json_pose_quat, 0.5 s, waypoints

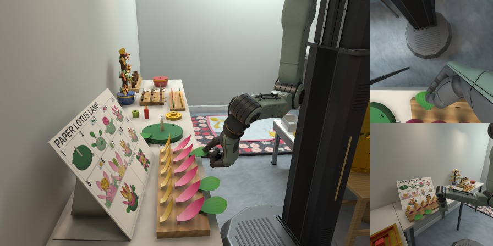R 378 50 46, 54 -71 -45, -39 26 -88, 0, tips 20 45 149, 23 64 151, 8 52 89, -13 48 80. Base. Camera 624 878 517, -18 -91 -38, -98 19 0
{"arm": {"position": [0.378, 0.050, 0.046], "rotation": [0.129, -0.332, 0.784, -0.509], "gripper": 0.000, "thumb": [0.020, 0.045, 0.149], "index": [0.023, 0.064, 0.151], "middle": [0.008, 0.052, 0.089], "ring": [-0.013, 0.048, 0.080]}, "base": [0.000, 0.000, 0.000]}

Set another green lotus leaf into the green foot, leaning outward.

{"arm": {"position": [0.378, 0.051, 0.063], "thumb": [0.020, 0.049, 0.147], "index": [0.023, 0.058, 0.149], "middle": [0.008, 0.053, 0.083], "ring": [-0.013, 0.048, 0.074]}}
